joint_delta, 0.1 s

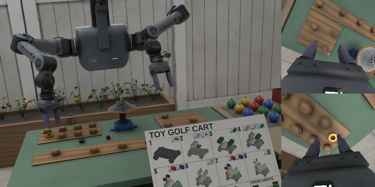R joints 108 40 -123 81 -68 17 -97, 575 -322 68, 4 3 -100, 74 -67 1, 56. L joints 128 38 -126 113 -66 -6 -5, 557 246 182, 47 12 -88, 26 -97 0, 68. Torso joints 341. Base. Camera 1991 -169 581, -94 19 -28, 21 97 -6

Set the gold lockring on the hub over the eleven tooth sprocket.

R489487478459493515449500 B500500500
